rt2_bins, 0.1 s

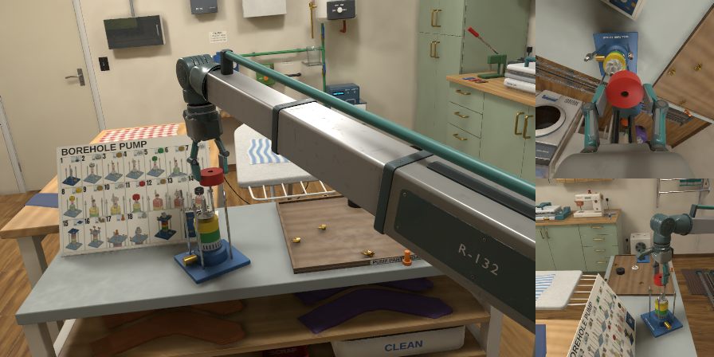R 816 429 236, 0 -1 -100, 46 -89 1, 56. Camera -205 356 581, 94 -5 -35, -9 -99 -8

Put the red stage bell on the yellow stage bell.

0 127 131 128 128 128 128 118
